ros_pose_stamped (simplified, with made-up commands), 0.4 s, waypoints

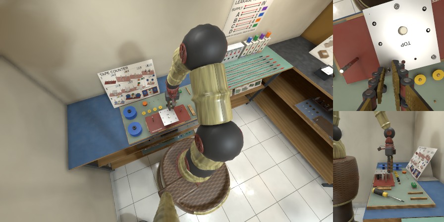R 457 -108 902, 0 0 -100, 33 94 0, 14. Camera 35 159 1728, 43 -23 -87, -47 -88 0
pose: {position: {x: 0.4571, y: -0.1077, z: 0.9017}, orientation: {x: 0.169, y: 0.986, z: -0.001, w: 0.001}}
gripper: {position: 0.0139}

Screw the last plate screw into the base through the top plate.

pose: {position: {x: 0.4568, y: -0.1053, z: 0.9008}, orientation: {x: -0.307, y: 0.952, z: 0.000, w: 0.000}}
